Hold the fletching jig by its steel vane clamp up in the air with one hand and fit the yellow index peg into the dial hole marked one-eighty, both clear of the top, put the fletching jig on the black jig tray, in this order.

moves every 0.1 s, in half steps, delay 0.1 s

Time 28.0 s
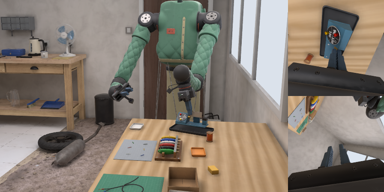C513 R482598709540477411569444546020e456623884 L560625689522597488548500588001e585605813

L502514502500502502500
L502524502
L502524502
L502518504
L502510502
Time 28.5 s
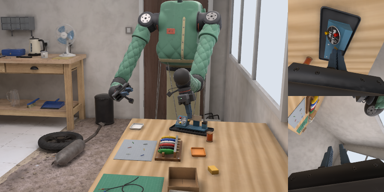C513 R482598709540477411569444546020e456623884 L560631689521597488548501588001e585607815

L502506502
hold
hold
hold
hold
L502500502500500500522
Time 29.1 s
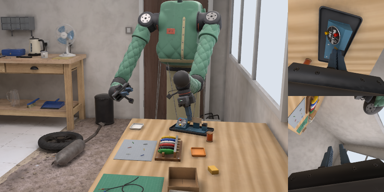C513 R481598709540477411569444546020e456623884 L560633689521597488548501588001e585607815

hold
hold
hold
L500492504
L499482504e502486486
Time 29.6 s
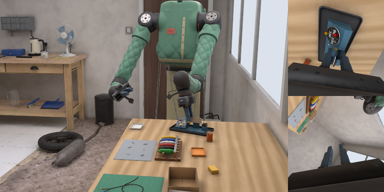C513 R482598709540477411569444546020e456623884 L560633689521597488548500588023e585607815

L497464504
L497444504
L495422505
L497406504
L500410502
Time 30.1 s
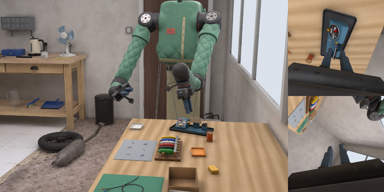C513 R481598709540477411569444546020e456623884 L559618690521597487548501587023e584604812

L502434502
L502460502
L502480502
hold
hold
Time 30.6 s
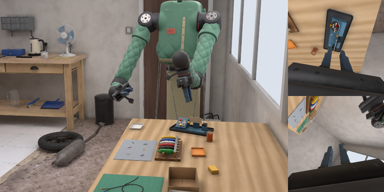C513 R481598709540477411569444546020e456623884 L558608690521597488548501587023e583601810

hold
hold
hold
hold
hold
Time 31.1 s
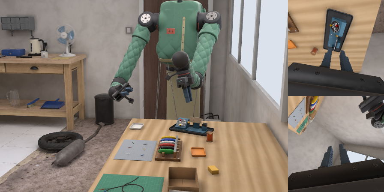C513 R481598709540477411569444546020e456623884 L558608690521597488548501588023e583601810

hold
hold
hold
hold
hold
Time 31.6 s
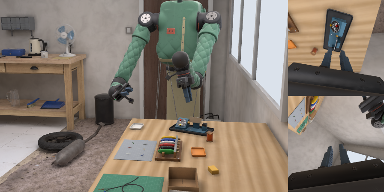C513 R481598709540477411569444546020e456623884 L558608690521597488548501588023e583601810

done
